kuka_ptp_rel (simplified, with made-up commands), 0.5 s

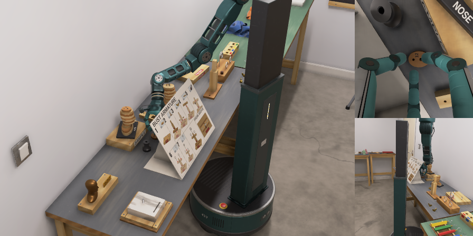R joints -75 30 50 52 -60 92, 128 530 51, -8 22 -97, 76 -62 -20, 30, tips 0 -24 152, 21 12 153, -20 11 153. Torso joints 826. Base. Camera -1177 1752 1409, 56 -59 -58, -73 -69 0

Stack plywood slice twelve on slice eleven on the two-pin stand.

PTP_REL {A1 0.09, A2 3.08, A3 -12.06, A4 5.38, A5 5.00, A6 -9.76}
GRIP(16.1)
SET_thumb({thumb_x 0.0, thumb_y 1.6, thumb_z -0.2})
SET_index({index_x -1.9, index_y -0.8, index_z -0.3})
SET_middle({middle_x 2.2, middle_y -1.6, middle_z 0.3})
